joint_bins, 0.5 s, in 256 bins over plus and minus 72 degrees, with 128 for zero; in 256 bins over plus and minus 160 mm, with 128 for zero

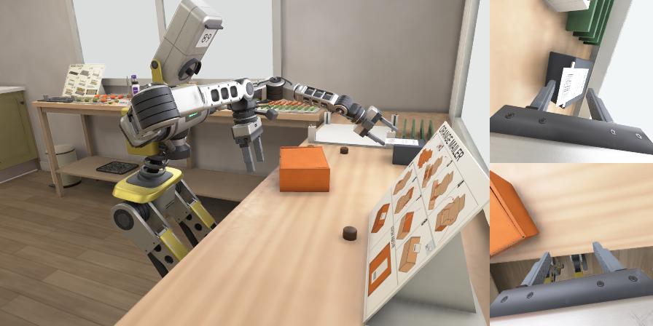R joints 118 46 -100 123 -78 86 -104, 373 -150 132, 17 0 -98, 0 -100 0, 80. L joints 100 36 -119 53 -104 28 -53, 750 354 95, 82 8 -57, 57 -4 82, 60. Torso joints 283. Base. Camera 666 -1065 466, -32 89 -33, 95 32 -4

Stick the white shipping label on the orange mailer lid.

128 128 128 128 128 128 128 185 127 127 129 126 130 128 125 55 128 128 128 128
